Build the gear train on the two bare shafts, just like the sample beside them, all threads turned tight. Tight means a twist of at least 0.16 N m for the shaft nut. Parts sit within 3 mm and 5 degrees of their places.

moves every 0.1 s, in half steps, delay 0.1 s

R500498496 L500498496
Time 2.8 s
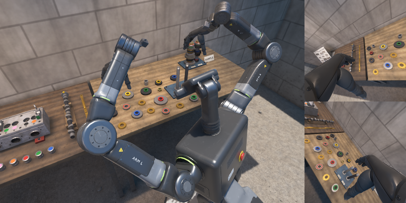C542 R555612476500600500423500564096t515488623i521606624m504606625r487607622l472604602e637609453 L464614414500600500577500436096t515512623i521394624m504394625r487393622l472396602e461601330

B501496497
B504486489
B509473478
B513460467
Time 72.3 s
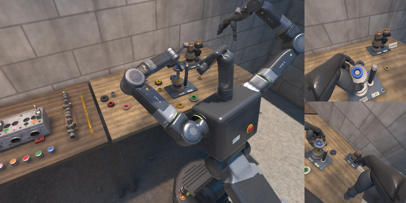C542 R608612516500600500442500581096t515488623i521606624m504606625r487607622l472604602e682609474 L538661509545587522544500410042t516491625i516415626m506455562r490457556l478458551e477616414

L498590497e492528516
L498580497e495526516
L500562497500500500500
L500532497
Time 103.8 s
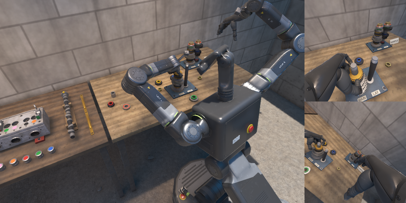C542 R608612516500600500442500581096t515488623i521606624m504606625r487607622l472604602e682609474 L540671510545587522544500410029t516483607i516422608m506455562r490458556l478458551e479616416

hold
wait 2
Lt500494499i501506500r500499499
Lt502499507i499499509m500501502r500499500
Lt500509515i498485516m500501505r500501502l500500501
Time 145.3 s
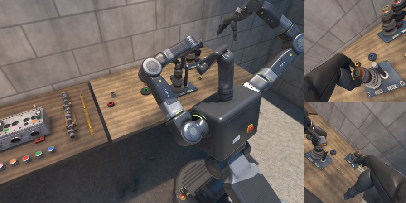C542 R608612516500600500442500581096t515488623i521606624m504606625r487607622l472604602e682609474 L539656509500600500553500415015t515474625i515431626m506457574r490460566l479461560e496613431

Lt501493497i502509496m500500498r500500498l500500498
Lt502484494i503518493m500500497r500500497
Lt503476491i504526490m500500497r500500497l501500497
Lt502477492i503526491m500500497r500500497
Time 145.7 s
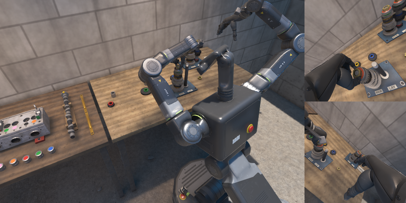C542 R608612516500600500442500581096t515488623i521606624m504606625r487607622l472604602e682609474 L539656509500600500553500415012t516471623i517432625m506457572r490460564l479461557e496613431

L500496497502508499500t502475491i503529489m500500497r500500497l501499498
L499496496502524499500m500500497r500500497l501499498
L496496495500532500500m500500497r500500497l500500498
L498496497500530500500m500500497r500500497l500500498
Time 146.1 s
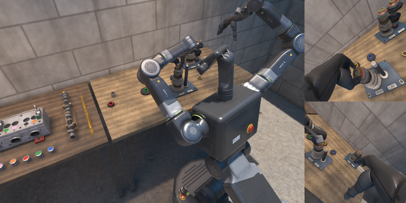C542 R608612516500600500442500581096t515488623i521606624m504606625r487607622l472604602e682609474 L539656509500600500542500409012t516471623i515433625m507456568r490460560l479460555e493615430

L498496497500530500500
L499496496500538500500m500500497r500499497l500499498e473518490
L499498496500544500500
L499496496500540500500
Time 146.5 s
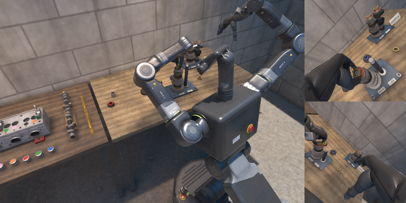C542 R608612516500600500442500581096t515488623i521606624m504606625r487607622l472604602e682609474 L539656509500600500520500402012t516472623i515433625m507456565r490459557l479459552e488618428

L499496496500528500500m500499498r499499499l500499499
L499496496500514500500
hold
Lt501474491r500499499
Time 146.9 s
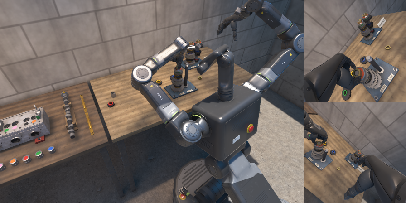C542 R608612516500600500442500581096t515488623i521606624m504606625r487607622l472604602e682609474 L539656509500600500507500400013t516471623i515433625m507455563r490458556l478458551e486621428

hold
L499496496500508500500
L500498497500542500500e482526499
L500498497499582498500
L499498498499608498500
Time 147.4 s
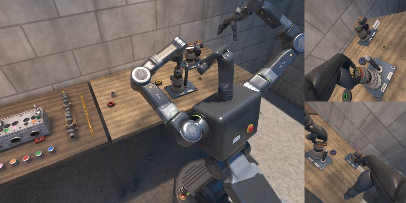C542 R608612516500600500442500581096t515488623i521606624m504606625r487607622l472604602e682609474 L539656509500600499482499402012t515471623i515432625m507455563r490457556l478458551e483625428

L499498498502612499500e490564523
L500498497502594499500t500475491r500499500
L502496496502570499500
L504498495500550500500t495475490
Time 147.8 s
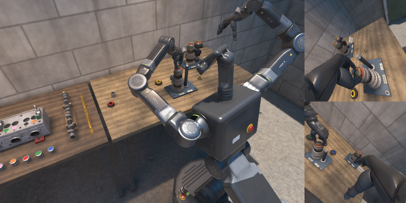C542 R608612516500600500442500581096t515488623i521606624m504606625r487607622l472604602e682609474 L538656510500600500429500430012t520471624i515433625m507455563r490457556l478458551e482635432

L504498495500538500500
L504498495500524500500
Lt493475490
hold
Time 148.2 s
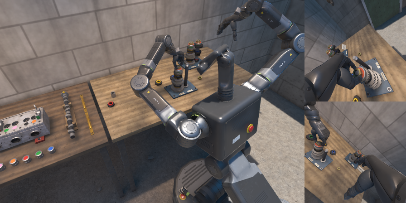C542 R608612516500600500442500581096t515488623i521606624m504606625r487607622l472604602e682609474 L538656510501600500418500443012t521471624i515433625m507455563r490457556l478458551e484638435

L502498493501502502500
hold
Lt491475490i505529488
hold
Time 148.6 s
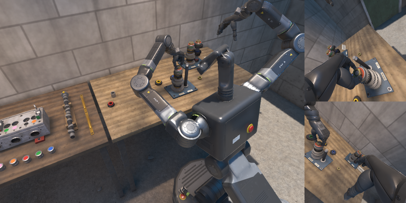C542 R608612516500600500442500581096t515488623i521606624m504606625r487607622l472604602e682609474 L539656510501600500418501443013t520471624i517432625m507455563r490457556l478458551e484638435

Rm500499500
Ri498500500m500485500r500492501l500499501 Lt497473489i493516493
Ri496500500m500453485r500462496l502480507 Lt501473489i491512495
Ri495500500m501445465r502437471l505448498 Lt506474491i493517493
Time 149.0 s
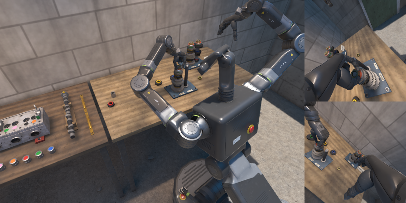C542 R608612515500600500442500581096t515488623i520606624m504596625r487601622l472603603e682609474 L540656507501600499417500444007t511470623i524441623m507455563r490457556l478458551e484638435

Rm502459453r502447450l507438471 Li498521491
Ri498500500m502483465r502475452l505460452
Rr501496474l502487464
Rl500500483
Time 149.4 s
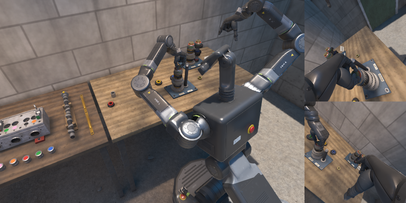C542 R609612515500600500442500581072t515488623i516605624m506544576r490540569l479538565e682609474 L541656507501600499416500445007t515470623i517442623m507455563r490457556l478458551e484638435

Rr500500498
R480508507497502502500t500505501i500495501m500500499r500500498l500501497 L485498514t502486496i501510496
R455522513493508508500t500511501i500489501 Lt499500500i499500500
R428538521491514514500t500512501i500488501 L485496514t499501500i499499500
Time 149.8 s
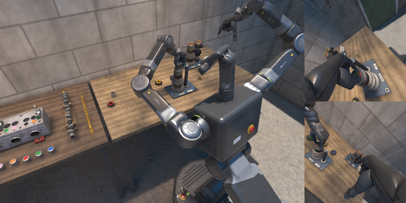C542 R606613516498600498443500582063t515493624i515599625m506543574r490540566l478539560e681608475 L541656508501600500416500445009t516471624i518440624m507455563r490457556l478458551e484638435

R411546524489516518500t500513500i500487500 Lt498501500i499500500
R405550523488518521500t500504501i500495501 L483482500500494500500t498500499i500501499
R404550522488518521500t500515500i500484500m500500498r500501498l501500498 L475456484498488501500t498500499i500501499
R404550522490520523500t500504500i500497500m499500500r500501500l501500500 L460440460496478498500t499508500i499494500m500501504r500502503l500502502
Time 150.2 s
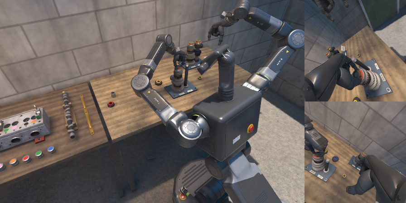C542 R588623522484598491453500588045t515505625i515586626m506544574r490540566l478539559e676605479 L538653508501600499418500443014t515474624i517435624m507455563r490457556l478458551e484636434

R404548519490520523500t500509500i500492500m500500499r500500499l501500499 L447444432494470495500i498491501m500502507r500501503l500501503
R406548518490520523500t500497500i500505500m500500501r500500501l500500501 L438462414492462493500t500506501m500501509r500502506l501502506e434482417
R406550520491518524500 L434478407491460492500r500500504
R407552522492518523500r500500501 L434492407491460492500m500499504r500500502l500500503
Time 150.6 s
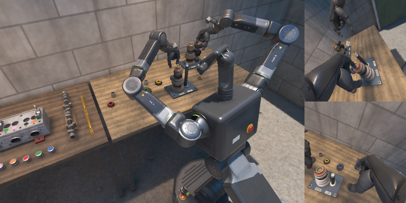C542 R569633526469594487464501593040t515509625i515584626m506543574r490540566l479539559e666602483 L527645494506600495433500426026t514482624i515426625m507457572r490459562l479461557e472633420

R407550522493518525500 L434494407492460489500i500499500r500500502l500500502
R414546519494518522500e445494536 L432496406493460490500t501500500m500500502l500500502e446510393
R428540514496516521500e455512546 L431498404493460488500r500500502e454510387
R450526510498512514500e468518541 L431498404493460488500r500500502
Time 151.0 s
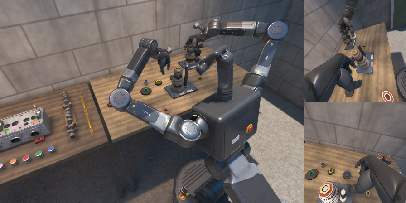C542 R552642531455588488475501597042t515508625i515586626m506544574r490540566l479539560e657600489 L514645477514599494455501411026t515482625i515425625m507457574r490459564l478461559e461635400

R475512504499506508500 L430498403493460488500
L429496401494462489500r500501501
L428496399496462488500r500501501
R502498499 L429496401498462487500
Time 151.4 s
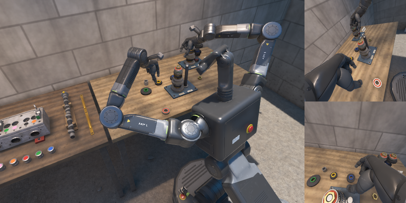C542 R549644531451587489478500597042t515508625i515586626m506544574r490540566l479539560e655602492 L500644458524597495480500402026t515482625i515425625m507457574r490460566l478461559e456639377

L428498399498460487500
L429498401498462487500e512530379
L429498398500460487500e524530382
L430496400500462487500e531532387
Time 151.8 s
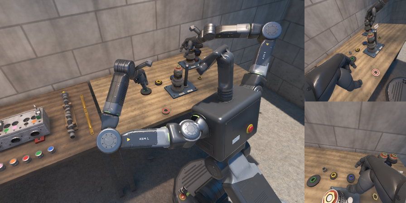C542 R548644532451587489478500597042t515508625i515586626m506544574r490540566l479539560e655602492 L486644440533594503507500400026t515482625i515425625m507457574r490460566l478461559e457645353

L430496400500460487500
L432496401502462489500
L432496401503462488500
L433496400504460489500
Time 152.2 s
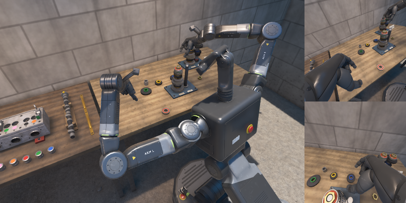C542 R548644531451587489478500597042t515508625i515586626m506544574r490540566l479539560e654602492 L472644421539591514532500405026t515482625i515425625m507457574r490460566l478461559e464652333

L433496400504460489500
L439498408504464489500
L448498419504470492500
L464498445504478495500e523516473
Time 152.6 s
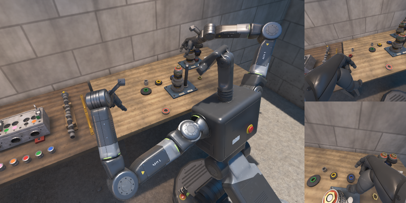C542 R548644531451587489478500597042t515508625i515586626m506544574r490540566l479539560e654602492 L460644404541587527554500416026t515482625i515425625m507457574r490460566l478461559e474658320

L484498472
L498498494
R503498500
hold
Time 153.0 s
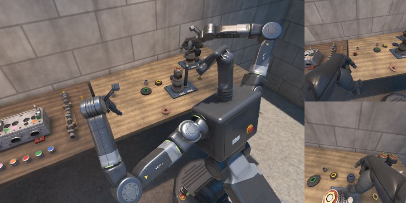C542 R548644531451587489478500598042t515508625i515586626m506544574r490540566l479539560e654602492 L457644401541586530559500419026t515482625i515425625m507457574r490460566l478461559e475659319

L503496500
hold
R504498499
R506496501
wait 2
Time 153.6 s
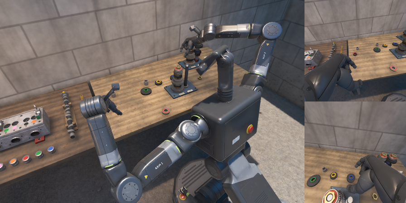C542 R549643531451587489478500598042t515508625i515586626m506544574r490540566l479539560e655602492 L457643401541587529558500419026t515482625i515425625m507457574r490460566l478461559e475659319

L503498500
hold
B500501501
B499505509
B497513524
B494522541
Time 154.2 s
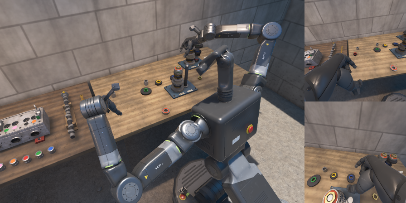C542 R546644530451587488476500597042t515508625i515586626m506544574r490540566l479539560e650602492 L457643398540587530560500420026t515482625i515425625m507457574r490460566l478461559e475659314

B492531555
B490536564
B489537568
B489536567
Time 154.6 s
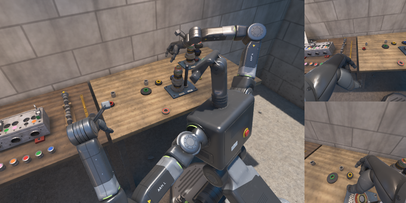C542 R514643509454587480460500592042t515508625i515586626m506544574r490540566l479539560e622602489 L448644364535586536572500431026t515482625i515425625m507457574r490460566l478461559e483659282

B491533560
B493527550
B495519535
B497509518
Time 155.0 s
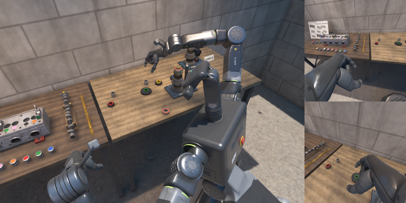C542 R488643483458587473446500584042t515508625i515586626m506544574r490540566l479539560e600602483 L447644329528586542583500444026t515482625i515425625m507457574r490460566l478461559e492659257

hold
hold
hold
hold
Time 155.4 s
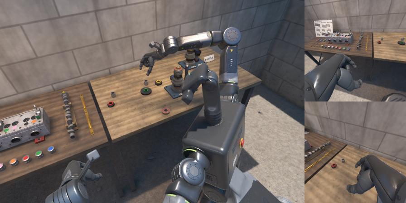C542 R486644482459587472444500583042t515508625i515586626m506544574r490540566l479539560e599602483 L448643327527587542584500445026t515482625i515425625m507457574r490460566l478461559e493659256

hold
hold
hold
hold
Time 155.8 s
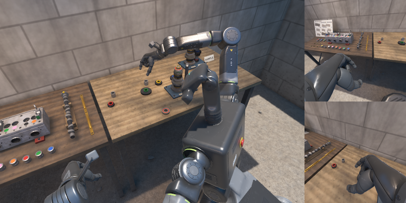C542 R486643481459587472444500583042t515508625i515586626m506544574r490540566l479539560e599602483 L447644326527586542584500445026t515482625i515425625m507457574r490460566l478461559e493659256

E497500
E479500
E449500
E414500
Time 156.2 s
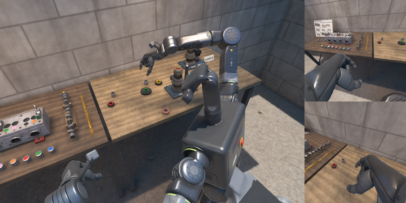C542 R486643481459587472444500583042t515508625i515586626m506544574r490540566l479539560e599602483 L447644326527587542584500445026t515482625i515425625m507457574r490460566l478461559e493659256

E384500
E367500
E365500
E378500
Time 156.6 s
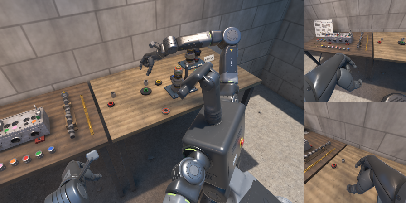C542 R486643481459587472444500583042t515508625i515586626m506544574r490540566l479539560e599602483 L447644326527587542584500445026t515482625i515425625m507457574r490460566l478461559e493659256

E405500
E442500
hold
hold
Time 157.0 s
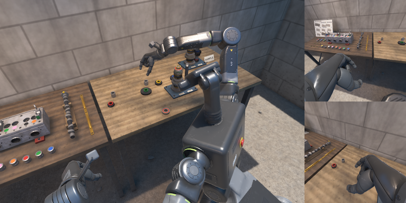C542 R486643481459587472444500583042t515508625i515586626m506544574r490540566l479539560e599602483 L447644326527587542584500445026t515482625i515425625m507457574r490460566l478461559e493659256

hold
hold
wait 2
R502482501
R502466501
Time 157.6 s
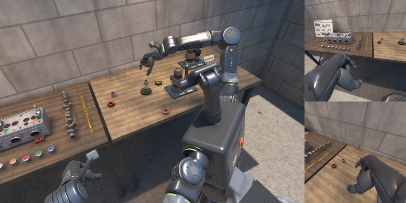C542 R486643481459587472444500583042t515508625i515586626m506544574r490540566l479539560e599602483 L447644326527587542584500445026t515482625i515425625m507457574r490460566l478461559e493659256

R503456499
R503464499
R502476501
hold
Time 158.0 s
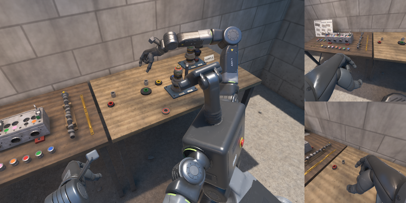C542 R486636481459587472444500583042t515508625i515586626m506544574r490540566l479539560e599600481 L447644326527587542584500445026t515482625i515425625m507457574r490460566l478461559e493659256

hold
hold
R504500501
R507500503499500502500
R517500511493498506500e522512509
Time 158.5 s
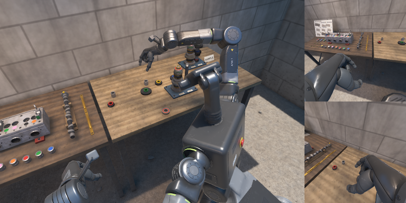C542 R486636481459587472444500583042t515508625i515586626m506544574r490540566l479539560e599600481 L447644326527587542584500445026t515482625i515425625m507457574r490460566l478461559e493659256

R529502520486494514500e545524516
R543504528479492522500e567540520
R550506531473490530500e582558526
R552506527468490537500e586574528
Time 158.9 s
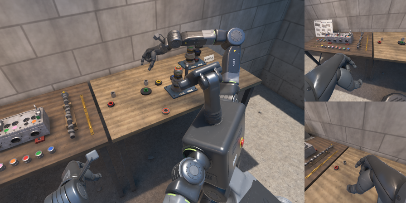C542 R491636484451579462441502581042t515508625i515586626m506544574r490540566l479539560e610608485 L447644326527587542584500445026t515482625i515425625m507457574r490460566l478461559e493659256

R549506522466490542500e584586527
R544506513465490544500e577594524
R536504508467492545500e563594521
R525502501472494538500e545584518
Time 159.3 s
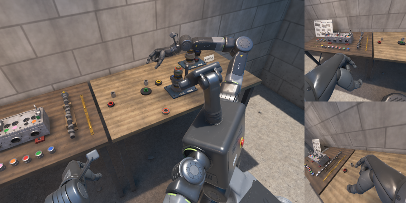C542 R499637487436552443435502576042t515508625i515586626m506544574r490540566l479539560e625625490 L447643326527587542584500445026t515482625i515425625m507457574r490460566l478461559e493659256

R518502498479496531500e530566512
R510500497486498520500e519544507
R504500500e509522504
Re501506503
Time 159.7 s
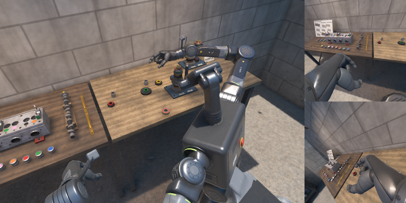C542 R502636487430531436433500574042t515508625i515586626m506544574r490540566l479539560e629634491 L447643326527587542584500445026t515482625i515425625m507457574r490460566l478461559e493659256

hold
hold
hold
hold
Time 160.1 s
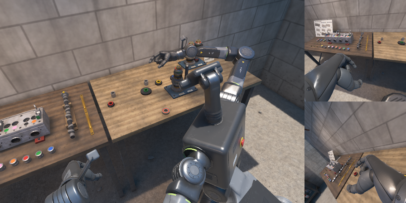C542 R502636487430531436433500574042t515508625i515586626m506544574r490540566l479539560e629635492 L447643326527587542584500445026t515482625i515425625m507457574r490460566l478461559e494659256

hold
R500498500
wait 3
R521516478499490504500
R542532454496480505500
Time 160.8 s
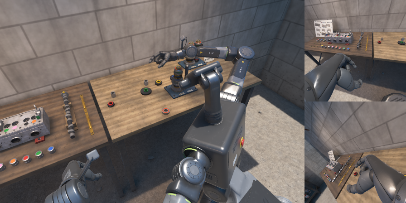C542 R502636487430531436433500574042t515508625i515586626m506544574r490540566l479539560e630637492 L447643326527587542584500445026t515482625i515425625m507457574r490460566l478461559e494659256

R553542437493472506500
R552540434496470505500
R552544433496470505500
R558548428497468503500
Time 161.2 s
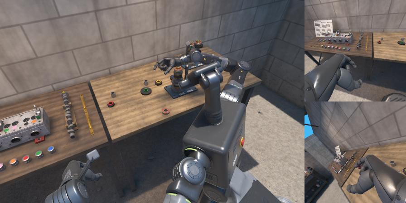C542 R512644475441527424421500561042t515508625i515586626m506544574r490540566l479539560e629672494 L448643326527587542584500445026t515482625i515425625m507457574r490460566l478461559e494659256

R555546425497468501500
R539534427503470497500
R516516444508476497500e499494504
R493498474510488496500
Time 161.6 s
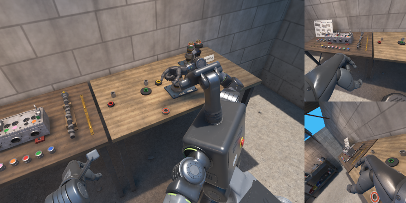C542 R521652460457527414411500545042t515508625i515586626m506544574r490540566l479539560e628686491 L447643326527587542584500445026t515482625i515425625m507457574r490460566l478461559e494659256

R479486498509498495500
R475480509509504495500
R473480509509504495500e501418520
R475480509510506496500e496426516
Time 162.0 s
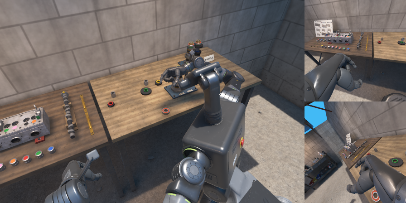C542 R518650459460532414410500543042t515508625i515586626m506544574r490540566l479539560e628676494 L447643326527587542584500445026t515482625i515425625m507457574r490460566l478461559e493659256

R476480512510506496500e483452515
R473478513510508496500e462488519
R461470512514508493500e412526532
R447462515517510490500e369540538
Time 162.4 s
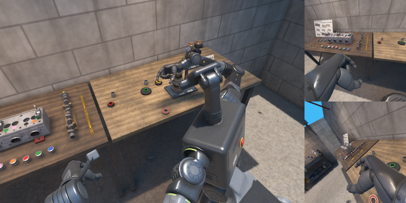C542 R512647461457541419411500546042t515508625i515586626m506544574r490540566l479539560e620668499 L447643326527587542584500445026t515482625i515425625m507457574r490460566l478461559e493659256

R440454517520510488500e351528534
R456466513516508493500e391510519
R479482505
hold
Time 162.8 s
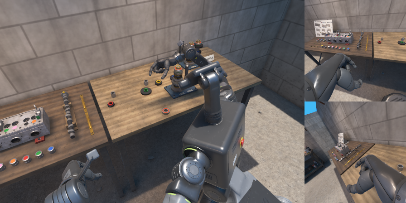C542 R502640464456552426414500551042t515508625i515586626m506544574r490540566l479539560e599672503 L447644326527587542584500445026t515482625i515425625m507457574r490460566l478461559e493659256

hold
hold
hold
hold
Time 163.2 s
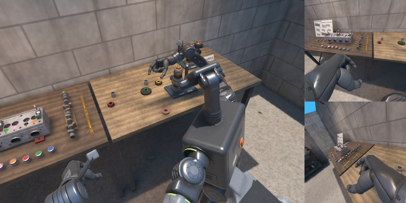C542 R502640464456552427414499551042t515508625i515586626m506544574r490540566l479539560e599672503 L447643326527587542584500445026t515482625i515425625m507457574r490460566l478461559e493659256

Re519480501
Re534462501
Re541454499
Re536454497
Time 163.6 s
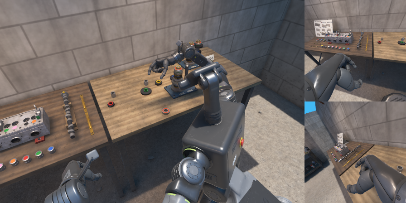C542 R502640464456552427414499551042t515508625i515586626m506544574r490540566l479539560e604666503 L447643326527587542584500445026t515482625i515425625m507457574r490460566l478461559e493659256

Re534456496
Re532460495
Re526466495
Re519468495
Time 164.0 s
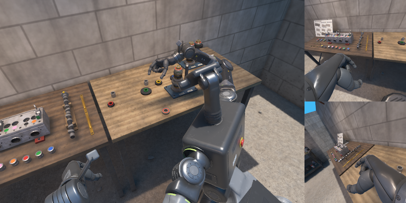C542 R502640464456552427414499551042t515508625i515586626m506544574r490540566l479539560e610659503 L447643326527587542584500445026t515482625i515425625m507457574r490460566l478461559e493659256

Re519470495
Re519472495
R502498501500502500500e513474494
Re515474495
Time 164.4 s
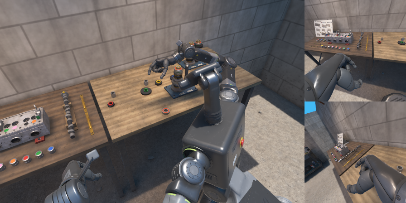C542 R502640464456552427414499551042t515508625i515586626m506544574r490540566l479539560e613653502 L447643326527587542584500445026t515482625i515425625m507457574r490460566l478461559e493659256

hold
hold
R502498501
hold
hold
